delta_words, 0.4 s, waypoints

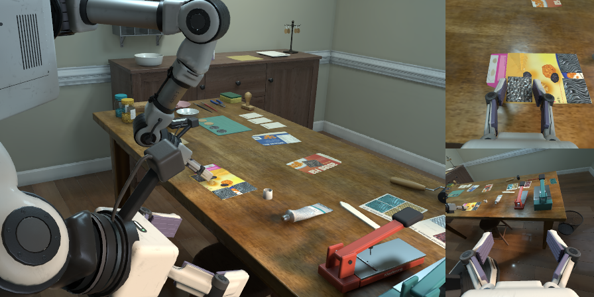R -11 266 399, 61 43 66, 67 16 -72, 96. L -48 492 1136, 62 68 39, 54 -1 -84, 50. Camera 510, 1 35 94, 100 -2 0

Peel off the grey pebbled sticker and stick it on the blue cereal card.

R right 1 tipaway 0 L right 1 tipaway 3 tipleft 3 close 9
